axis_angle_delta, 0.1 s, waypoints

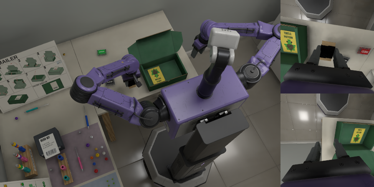R 368 -179 955, 0 14 -99, -25 96 14, 45. L 365 218 889, 0 0 -100, 4 100 0, 42. Base. Camera -304 433 2321, 37 -15 -91, -37 -93 0

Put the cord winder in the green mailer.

right position: 0.0 -0.1 0.0; rotation: 0.46 -0.41 0.79 0.5
left position: 0.8 -10.4 2.7; rotation: 0.23 0.72 -0.65 0.8; gripper: 3.2
base: 0.0 0.0 0.0
